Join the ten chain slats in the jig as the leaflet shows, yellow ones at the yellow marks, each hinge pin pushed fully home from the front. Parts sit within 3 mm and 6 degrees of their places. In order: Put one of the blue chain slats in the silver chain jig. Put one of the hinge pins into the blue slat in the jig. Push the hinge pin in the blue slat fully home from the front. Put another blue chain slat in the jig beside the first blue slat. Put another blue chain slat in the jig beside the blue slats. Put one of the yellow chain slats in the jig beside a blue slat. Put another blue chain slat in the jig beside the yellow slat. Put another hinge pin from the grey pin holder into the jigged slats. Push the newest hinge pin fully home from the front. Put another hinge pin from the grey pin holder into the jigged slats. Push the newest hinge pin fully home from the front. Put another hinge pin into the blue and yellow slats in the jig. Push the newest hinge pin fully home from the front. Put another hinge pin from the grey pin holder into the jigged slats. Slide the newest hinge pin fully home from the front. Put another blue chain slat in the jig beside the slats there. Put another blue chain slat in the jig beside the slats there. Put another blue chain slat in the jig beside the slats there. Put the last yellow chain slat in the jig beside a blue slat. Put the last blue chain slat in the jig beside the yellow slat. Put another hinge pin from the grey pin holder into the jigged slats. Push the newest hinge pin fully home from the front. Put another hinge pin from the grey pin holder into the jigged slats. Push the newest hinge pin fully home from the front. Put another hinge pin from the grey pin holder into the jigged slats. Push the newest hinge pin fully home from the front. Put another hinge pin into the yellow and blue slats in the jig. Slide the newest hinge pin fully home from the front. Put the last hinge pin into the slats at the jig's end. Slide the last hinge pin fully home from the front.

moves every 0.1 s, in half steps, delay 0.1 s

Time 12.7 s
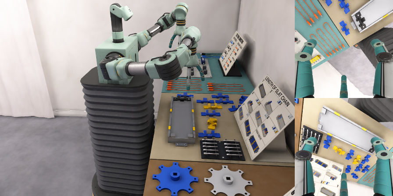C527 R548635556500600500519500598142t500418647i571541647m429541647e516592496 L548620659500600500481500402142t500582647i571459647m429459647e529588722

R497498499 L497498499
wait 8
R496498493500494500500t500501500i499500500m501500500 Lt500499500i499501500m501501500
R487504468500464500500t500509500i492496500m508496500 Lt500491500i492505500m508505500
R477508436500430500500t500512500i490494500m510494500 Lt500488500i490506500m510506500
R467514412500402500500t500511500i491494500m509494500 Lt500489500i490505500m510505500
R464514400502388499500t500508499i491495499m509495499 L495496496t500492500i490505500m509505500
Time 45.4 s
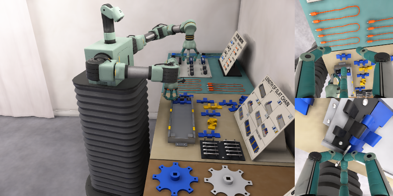C527 R529693615500600500488500401003t500488633i507505633m493505633e519620547 L566650682500600500597500526072t500544647i538478647m462478647e515608727

R506498499
hold
R505496497
hold
R505496497
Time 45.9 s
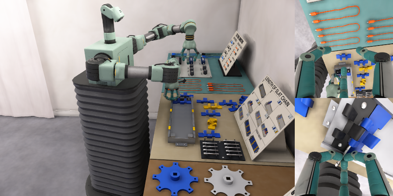C527 R531693615500600500488500401003t500488633i507505633m493505633e519620547 L566650682500600500597500526072t500544647i538478647m462478647e515608727

R505498497
R508498498
R508498498
R511498498
R511498498
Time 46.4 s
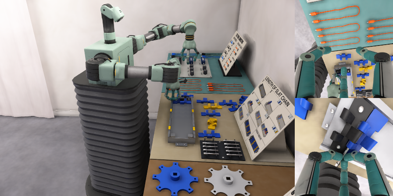C527 R533693615500600500488500401003t500488633i507505633m493505633e519620547 L566650682500600500597500526072t500544647i538478647m462478647e515608727

R512498497
R512498497
R512498497
R509498499
hold
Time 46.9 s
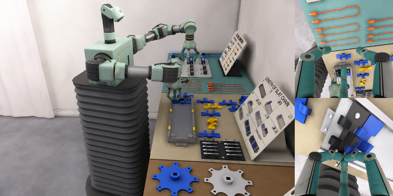C527 R536693615500600500488500401003t500488633i507505633m493505633e519620548 L566650682500600500597500526072t500544647i538478647m462478647e515608727

hold
R499496498
Rm503497497
Rt500503498i497497497
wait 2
R496498498t500502499i499498498m501498498
R494500499t500498500i504501499m496501499
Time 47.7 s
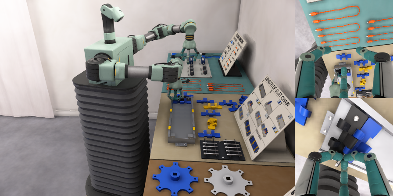C527 R536693615500600500488500401003t500488632i506505633m493505633e519620548 L566650682500600500597500526072t500544647i538478647m462478647e515608727

R490500499t500493501i510505500m491504500
R488500500t500491501i511506500m489505500
R488496500t500493500i511505501
R488494500i508504500
R490488499i507503500
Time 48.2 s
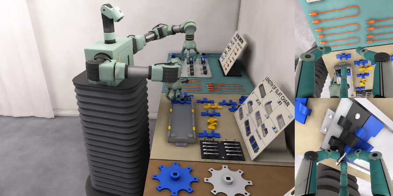C527 R535693615500600500488500401024t500479633i516510632m483510632e519620548 L566650682500600500597500526072t500544647i538478647m462478647e515608727

R493484500i506502501
R494486499i500500501
R494490499i497499500
hold
Ri498499500
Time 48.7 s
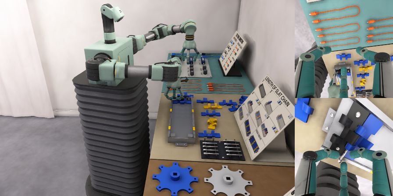C527 R534691615500600500488500401027t500479633i520512633m482510632e519619547 L566650682500600500597500526072t500544647i538478647m462478647e515608727

hold
hold
R496488500501504494500t500491500i507504500m492505500
R495480503503510486500t500487504i515508508m485509508
R494474506505514478500t500484509i516509510m484509511
R494474509508518474500t500489509
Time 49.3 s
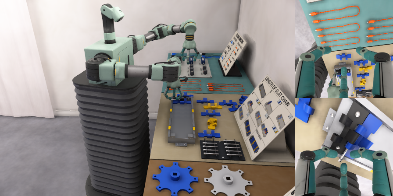C527 R534690615504600501485501401047t500469635i528516637m472516637e519618547 L566650682500600500597500526072t500544647i538478647m462478647e515608727

R494476509508520471500i505503504m495503504
R494478509511522468500t500498502
R494482509511520468500
R494486509511518472500
R494490506507512481500t500498500
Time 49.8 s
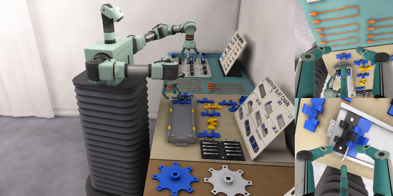C527 R534686618524597505473511404065t500461643i536521643m465520643e519616546 L566650682500600500597500526072t500544647i538478647m462478647e515608727

R495494503
R496500500
R497506499
R497510499
R499514498
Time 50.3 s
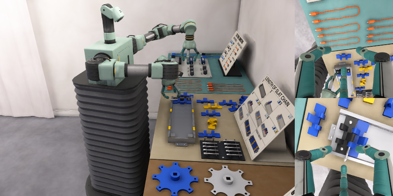C527 R534686618530595506470515406066t500459643i536521643m465520643e519616546 L566650682500600500597500526072t500544647i538478647m462478647e515608727

R505510497
R512506497
R521500496
R525498499
R525496499
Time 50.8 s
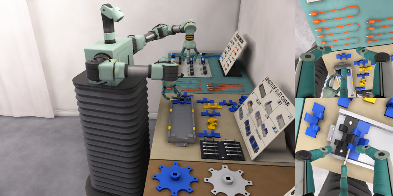C527 R536688618530595506470515406066t500459643i536521643m465520643e519617546 L566650682500600500597500526072t500544647i538478647m462478647e515608727

R526496500
R525498499
R525498499
R524500497
R524498497
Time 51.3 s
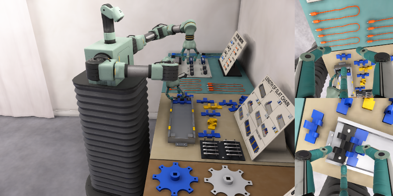C527 R541688618530595506470515406066t500459643i536521643m464520643e519617546 L566650682500600500597500526072t500544647i538478647m462478647e515608727

R524498497
R523498495
R517498497
hold
hold
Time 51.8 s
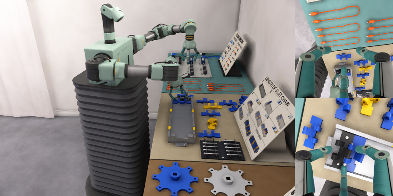C527 R546688618530595506470515406068t500459643i536521643m462521643e519618546 L566650682500600500597500526072t500544647i538478647m462478647e515608727

hold
Rm504499500
hold
R492490498t500505495i493496490m503499500
R481478500t500511491i490494490
R477464500497500511500t500512490i490494491e501482506
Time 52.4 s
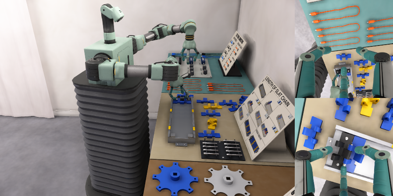C527 R546687618530595506470515406059t500464639i529517636m463521643e519617546 L566650682500600500597500526072t500544647i538478647m462478647e515608727

R481454500492500533500t500508494i491495497e502474522
R483452480490500548500i492495499e501474509
R478456445491500550500t500502500i489494500e501476478
R465462402494498539500t500502500i490495500
R452466365496498524500t500503500i495497499
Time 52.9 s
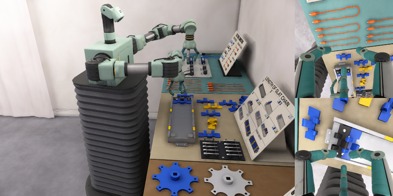C527 R541680611505600501468502405042t500473633i516509633m464520643e519612543 L566650682500600500597500526072t500544647i538478647m462478647e515608727

R445464341t500504500i497498499
R442464334t500504500
R441464332499498503500t500507500i499499500
R441464332t500509500
R441464332t500499499i498499499m504498499e421476340 L496504493500520500500
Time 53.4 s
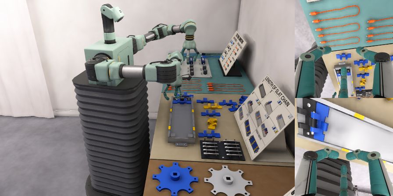C527 R530673580500600501469501405034t500481633i513507633m464520643e511606512 L566650682500600500597500526072t500544647i538478647m462478647e515608727

R441464332498498501500t500499498i495497497m508496496 L492518479500554500500
R440464330t500502500i499500500m506497491 L487528463500588500500
R440466330t500502501i501501501m508496491 L486536455500608500500
R440466330500498500500t500502501m507496494 L484538451500616500500
R441464332t500503500m508495497 L484538451500618500500
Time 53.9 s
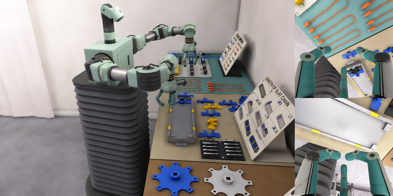C527 R519666547500600500470500405024t500482633i511507632m475515634e490601483 L564655676500600500596500473072t500544647i538478647m462478647e517609726

R442464334m509495499 L484538451500620500500
R441464335498498501500t500503500m511493499 L485538453500620500500
R440466333498498501500t500501499i498498498m503499498 L483540454498618501500
R440464333498496501500t500501500i501500500m502499500 L483540454498618501500
R441464332t500500499i499500500m501499500 L485540453498618501500
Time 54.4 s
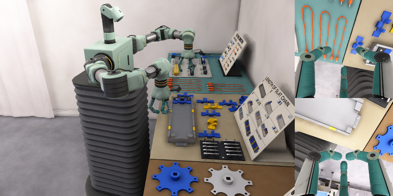C527 R507660514501600500472501404014t500486632i511506632m484510632e457597464 L562663666500600500547500412072t500544647i539478647m462478647e520610723

R441464332t500502499i497499499m505497499 L485538453500620500500
R444464332t500499500i500500501m502499500 L485538453500620500500
R444466332498498501500t500502500i498499499m502499499 L485538453500620500500
R443466335t500499501i502501501m501499501 L485540453500618500500
R445466337498498501500 L485540453498618501500
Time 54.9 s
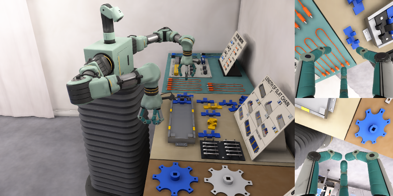C527 R496653481500600501473501404010t500487632i510506632m487507632e429599459 L559672657500600501468501405072t500544647i539478647m462478647e526612719

R452470365498498501500 L483540454498618501500e533502470
R468480414 L486540455498618501500e532502468
L487550459500608500500e531506470
L490568469500588500500e527516472
L492574479500560500500e520526479
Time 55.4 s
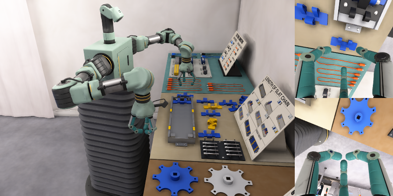C527 R490650463500600501474501404012t500486632i512507632m488507633e420602459 L556681648500600501411500454072t500544647i539478647m462478647e531613713

L494566490498534501500
L495544496
L496524500
hold
hold
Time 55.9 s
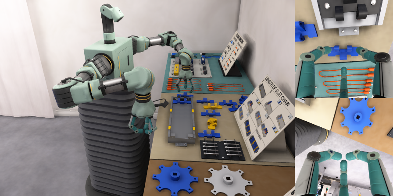C527 R490650463500600500474500404012t500486632i512507632m488507633e420601459 L556691647499600500405499468072t500544647i538478647m462478647e533617711

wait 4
R499496503 L501498502
R500496504
hold
hold
hold
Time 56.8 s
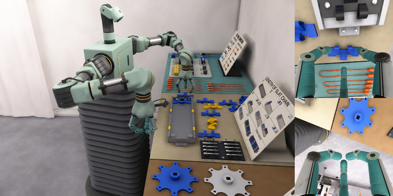C527 R490650464500600500474500404012t500486632i512507632m488507633e421601459 L556691647499600500405499468072t500544647i538478647m462478647e533617711

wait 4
L499516503501500497500
L499534503
L498550504
L498550504
L499536503
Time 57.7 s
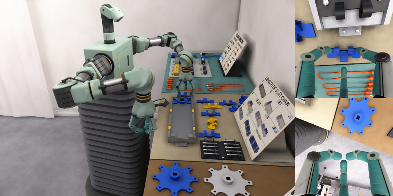C527 R490650464500600500474500404012t500486632i512507632m488507633e421601459 L556696647500600501405500467072t500544647i538478647m462478647e533620711

hold
hold
hold
hold
Lt500496500i496502500m504502500
Lt500495500i496503500
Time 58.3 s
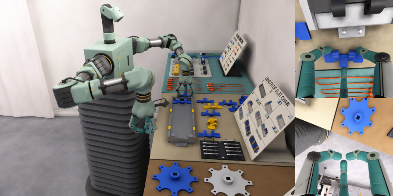C527 R490650464500600500474500404012t500486632i512507632m488507633e421601459 L556700647500600501405500468072t500544647i538478647m462478647e533621710

Lt500495500i495503500m504503500
Lt500495500i495503500m504503500
Lt500497499i496503499m504502499
Lt500492498i489507497m511506497
Lt500487497i483510495m517509495
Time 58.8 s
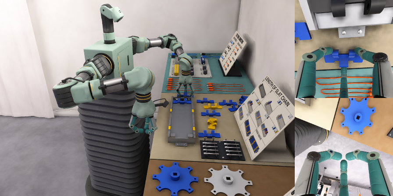C527 R490650464500600500474500404012t500486632i512507632m488507633e421601459 L556700647500600501405500468064t500540647i535479647m466480647e533621711

Lt500486496i483511494m516509495
L498494501m512507496
L498480501i483512494m511504497
L498458501t500488497i484512495
L497426499500498500500i485513495m512504497
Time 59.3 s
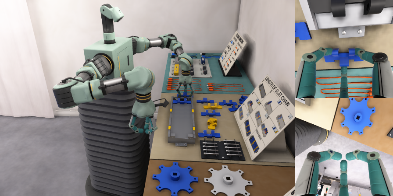C527 R490650464500600500474500404012t500486632i512507632m488507633e421601459 L556698647500600501405500467058t500537646i533479647m470484645e533620711

L496402498500492500500
L495396484500466500500
L490406469500436500500i486513495m508504498
L488434453500408500500
L485462446500392500500
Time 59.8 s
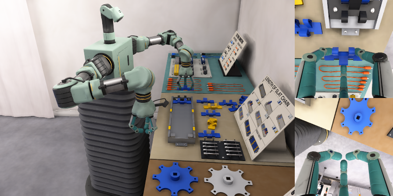C527 R490650464500600500474500404012t500486632i512507632m488507633e421601459 L556681644500600500414501449056t500537646i533480646m473484645e534614710

L485482441500382500500i486514495
L484494439500380500500
L484496439499378498500i487515494
L484498439499378498500
L485498441499378498500
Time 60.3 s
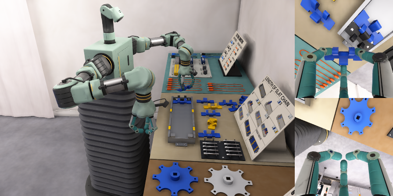C527 R490650464500600500474500404012t500486632i512507632m488507633e421601459 L553678632500600501476501403056t500538646i534480646m473484645e541618700

L485498441500378500500
L485498441500378500500
L484498439500378500500i486515495m506503498
L484498439500378500500
L484498439499378498500
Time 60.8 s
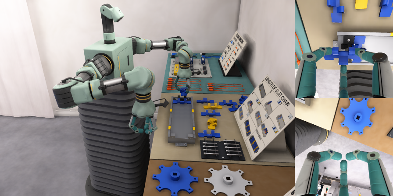C527 R490650464500600500474500404012t500486632i512507632m488507633e421601459 L550678620500600501555501417056t500538646i534481646m473484645e546625689

L485498441499378498500
L483498442499378498500m505503499
L483498442500378500500
L483500442500380500500e513532433
L484510444500386500500t501488497m504503499e512524439
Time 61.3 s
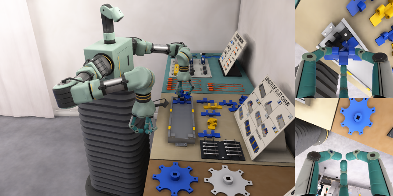C527 R490650464500600500474500404012t500486632i512507632m488507633e421601459 L547678608500600501599500484056t500538646i534481646m473484646e549632676

L487520452500398500500e508522448
L492530467499428498500e502524466
L495534484
L497526495t501488497i487516495m503502499
hold
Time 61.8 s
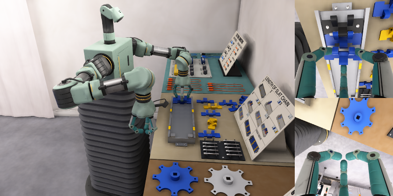C527 R490650463500600500474500404012t500486632i512507632m488507633e421601459 L545683600500600500593500538056t500538646i534481646m473484646e550637669

hold
hold
hold
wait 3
L498498504494498501500
L499500506486496504500
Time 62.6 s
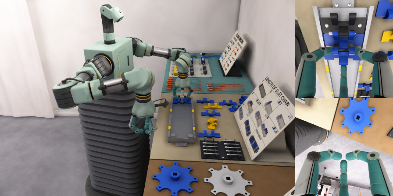C527 R490650464500600500474500404012t500486632i512507632m488507633e421601459 L545685600500600500592500539056t500538646i534481646m473484646e549637670

L499504506482494504500
L499508506486496504500
L499510503
L499510503
L498512501
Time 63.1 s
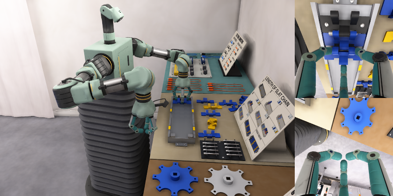C527 R490650464500600500474500404012t500486632i512507632m488507633e421601459 L545686600498600492591506541056t500538646i534481646m473484646e547642674

L498512501
L499512503
L499512503
L498512504
L497512502
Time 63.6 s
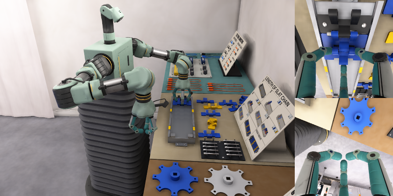C527 R490650464500600500474500404012t500486632i512507632m488507633e421601459 L545689600498600492591506541056t500538646i534481646m473484646e546643674

L498510501
hold
hold
hold
Lt500494498i493508498m501501499
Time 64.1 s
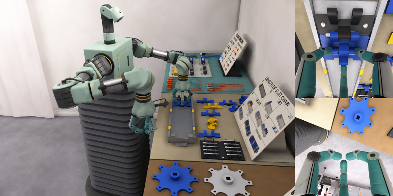C527 R490650464500600500474500404012t500486632i512507632m488507633e421601459 L545690600498600492591505541056t500538646i534481646m473484646e546644674

Lt500499500i500500501m501500500
Lt500502500i501499500m499499500
Lt500503500i503499500m497498500
L498500504t500504500i503499500m496498500
Lt500505500i504498500m491495500
Lt500505501i505497500
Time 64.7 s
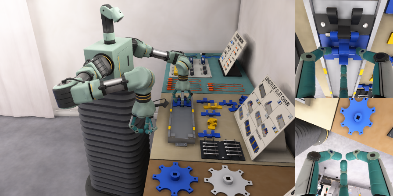C527 R490650463500600500474500404012t500486632i512507632m488507633e421601459 L545690600498600492591505541063t500541646i537479646m470482646e546644674

Lt500505501m494497501
Lt500505501i504497500
Li500499500
L499490503i498501500m499500500
L499470503t500504500i497502500
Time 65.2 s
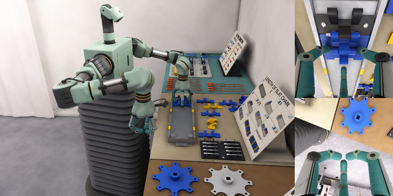C527 R490650464500600500474500404012t500486632i512507632m488507633e421601459 L545690600498600492591505541074t500545647i541476646m462478647e546644674

L506452506500512500500
L515438512499534498500t500498500
L528446518500564496500t500496500
L540464527500592493500
L550482532501612490500
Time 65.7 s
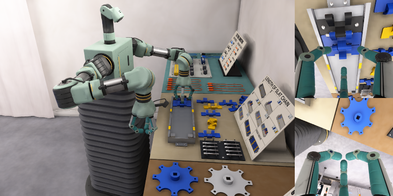C527 R490650464500600500474500404012t500486632i512507632m488507633e421601459 L548682602497600492598504521073t500545647i538478646m462478647e549635676

L554494535501620490500
L557496535501624490500
L556498534502626492500
L557496535502628492500
L557498535500628493500
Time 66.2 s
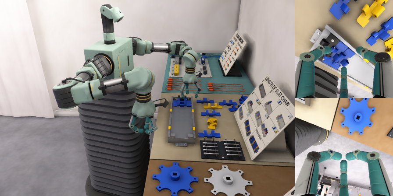C527 R490650464500600500474500404012t500486632i512507632m488507633e421601459 L559681608498600495582499443072t500544647i538478646m462478647e549624681

L557498535500626493500
L555498536501626494500
L555496536501626494500
L557496535501628494500
L556498534501628494500
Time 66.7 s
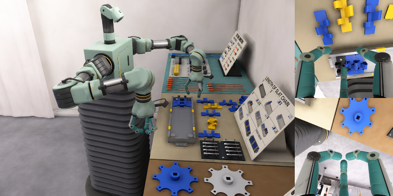C527 R490650464500600500474500404012t500486632i512507632m488507633e421601459 L570681614499600497511497401072t500544647i538478646m462478647e549616683

L556498534502628496500
L554498535502626496500
L557496535502626496500
L551510534502618496500
L544534529503602498500
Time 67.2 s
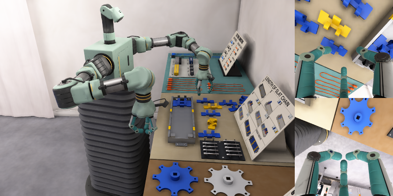C527 R490650464500600500474500404012t500486632i512507632m488507633e421601459 L582681621500600499431499427072t500544647i538478646m462478647e549610683

L531552521502574499500
L517556513502544499500
L507542507
L500524504
hold
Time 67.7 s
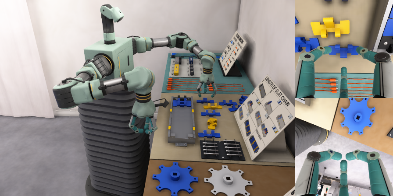C527 R490650464500600500474500404012t500486632i512507632m488507633e421601459 L587690624500600500408500461072t500544647i538478646m462478647e550614681

hold
hold
hold
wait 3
L498518501
L498536501
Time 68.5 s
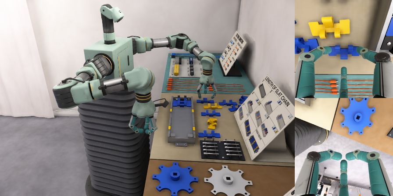C527 R490650464500600500474500404012t500486632i512507632m488507633e421601459 L587691624501600500408501461072t500544647i538478646m462478647e550614681

L497552502e501542490
L498550501
L497536502
hold
hold
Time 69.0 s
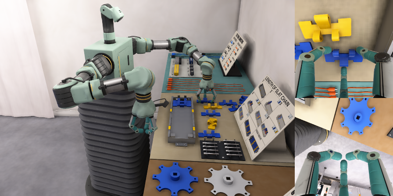C527 R490650464500600500474500404012t500486632i512507632m488507633e421601459 L587700624500600501408501461072t500544647i538478646m462478647e550620680

hold
hold
Lt500495500i496502500m504502500
hold
Lt500495500i496502500m504502500
Lt500495500i496502500m504503500
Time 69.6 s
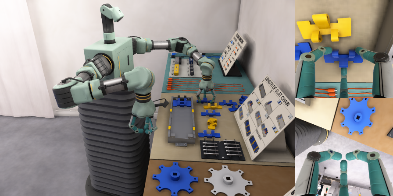C527 R490650464500600500474500404012t500486632i512507632m488507633e421601459 L587700624501600500408501461066t500541647i536479647m465480647e550620680

Lt500497499m503502499
Lt500493498i490506498m510506498
Lt500488496i484510495m516509495
Lt500486497i482511495m517509495
L498488501t500487497i484512495m513506496
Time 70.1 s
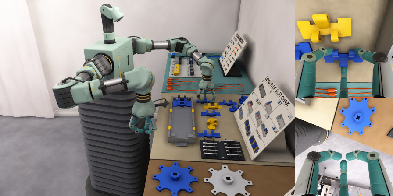C527 R490650464500600500474500404012t500486632i512507632m488507633e421601459 L587700624501600500408501461059t500538646i534479646m469483646e550620680

L498472501m512505497
L498444501
L498414501
L491398496498482501500
L477396486498454501500i485512495
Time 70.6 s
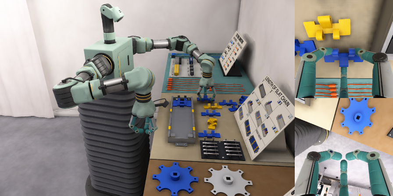C527 R490650464500600500474500404012t500486632i512507632m488507633e421601459 L587691623501600500408501461059t500538646i534480646m470483645e550614682

L461418475498424501500
L450446465500402500500
L445472461501388502500
L442488458501382502500i485513495
L443496460500380500500
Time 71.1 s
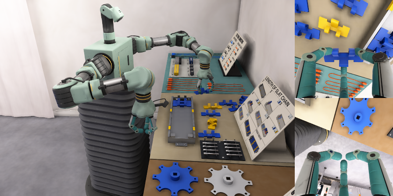C527 R490650464500600500474500404012t500486632i512507632m488507633e421601459 L579678618500600500442500418059t500538646i534480646m470483645e550611681

L442496458500380500500
L442496458500380500500
L442498458500380500500
L442498458500380500500
L442498458500380500500
